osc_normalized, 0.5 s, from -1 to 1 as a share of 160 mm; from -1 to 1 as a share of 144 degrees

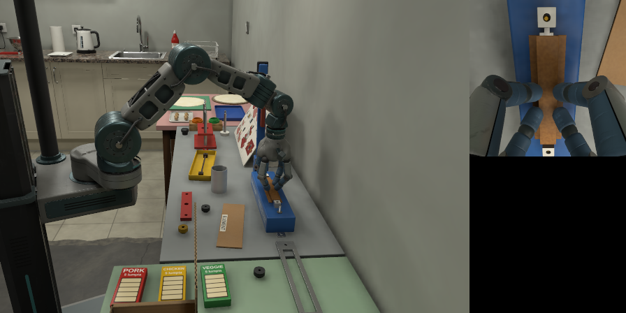R 555 -218 81, 0 0 -100, -40 92 0, 25, tips 0 -22 157, 22 0 158, 0 22 158, -22 0 158. Base. Camera -41 -1092 608, 43 82 -39, 89 -45 3

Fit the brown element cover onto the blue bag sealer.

[0.001, -0.001, -0.011, 0.000, 0.000, 0.000, 0.87, 0.000, -0.006, 0.002, 0.012, 0.000, -0.002, 0.000, 0.012, 0.004, -0.012, 0.000, 0.004, 0.000, 0.000, 0.000]
